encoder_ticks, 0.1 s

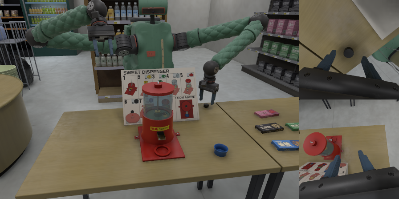R joints 131 78 -106 124 -94 81 46, 664 -431 393, 57 1 -82, 2 -100 0, 50. L joints 116 44 -129 127 -88 62 8, 598 171 48, 0 0 -100, -93 -37 0, 72. Torso joints 543. Camera 1517 -506 556, -86 28 -42, 31 95 -1
3539,2930,845,3460,975,2965,2567,50,3363,2546,576,3494,1052,2759,2142,72,543

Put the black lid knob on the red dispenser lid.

3538,2930,845,3460,974,2965,2567,50,3310,2560,612,3489,1017,2781,2149,51,543
